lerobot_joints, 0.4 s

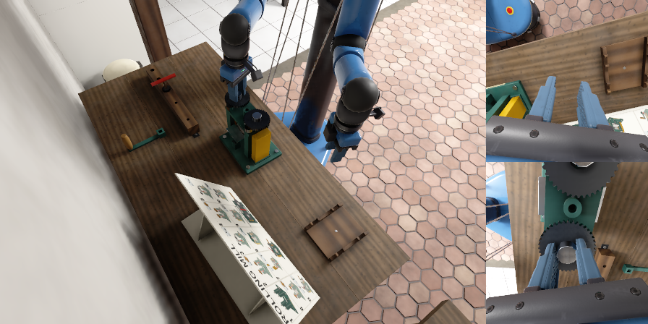R joints -44 26 82 0 -108 117, 444 141 207, 0 0 -100, 95 30 0, 28. L joints 45 3 112 0 -114 -70, 335 471 190, 0 0 -100, 42 91 0, 33. Torso joints 833. Base. Camera 796 717 880, -28 -45 -85, -83 56 -1
{"right_j1.pos": -44.3, "right_j2.pos": 26.2, "right_j3.pos": 81.8, "right_j4.pos": 0.1, "right_j5.pos": -107.7, "right_j6.pos": 116.8, "right_grip.pos": 29, "left_j1.pos": 45.1, "left_j2.pos": 2.7, "left_j3.pos": 111.7, "left_j4.pos": 0.2, "left_j5.pos": -114.3, "left_j6.pos": -70.1, "left_grip.pos": 35, "t1.pos": 833.2, "forward.pos": 0.0, "left.pos": 0.0, "turn_left.pos": 0.0}

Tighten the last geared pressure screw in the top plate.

{"right_j1.pos": -44.3, "right_j2.pos": 26.1, "right_j3.pos": 81.8, "right_j4.pos": 0.0, "right_j5.pos": -108.1, "right_j6.pos": 130.9, "right_grip.pos": 0, "left_j1.pos": 45.2, "left_j2.pos": 2.7, "left_j3.pos": 111.8, "left_j4.pos": 0.2, "left_j5.pos": -114.3, "left_j6.pos": -70.2, "left_grip.pos": 34, "t1.pos": 833.2, "forward.pos": 0.2, "left.pos": -0.2, "turn_left.pos": 0.0}
